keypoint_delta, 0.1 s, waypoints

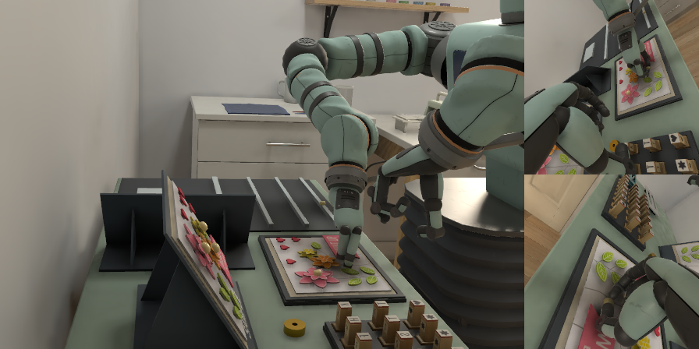R 147 345 784, 0 100 0, -15 0 -99, 1, tips 14 29 89, 15 50 91, 5 37 56. L 169 218 594, 0 100 0, 61 0 -79, 25, tips 13 -13 91, 13 -65 92, 6 -36 63. Base. Camera 1152, 1 26 97, 100 -5 0

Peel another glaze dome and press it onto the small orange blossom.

R500501500499499496501499505t500503500i500497500m500500498 L500500501503500496497500503t501500500i500500500m500500500 B500501500
